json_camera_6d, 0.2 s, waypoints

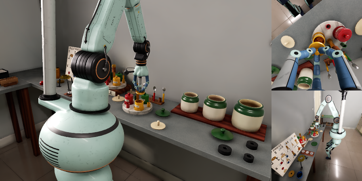R 28 -5 1148, -1 93 35, 13 -35 93, 9, tips 0 -12 146, 11 6 146, -11 7 146. Base. Camera 1322, 2 -93 -36
{"arm": {"position": [0.028, -0.005, 1.148], "rotation": [-0.992, -0.059, 0.115, 0.129, -0.350, 0.928], "gripper": 0.009, "thumb": [0.000, -0.012, 0.146], "index": [0.011, 0.006, 0.146], "middle": [-0.011, 0.007, 0.146]}, "base": [0.000, 0.000, 0.000]}

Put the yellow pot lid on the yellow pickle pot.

{"arm": {"position": [0.022, 0.017, 1.164], "rotation": [-0.991, -0.067, 0.117, 0.134, -0.355, 0.925], "gripper": 0.000, "thumb": [0.000, -0.001, 0.140], "index": [-0.004, -0.002, 0.137], "middle": [0.004, -0.002, 0.137]}, "base": [0.000, 0.000, 0.000]}
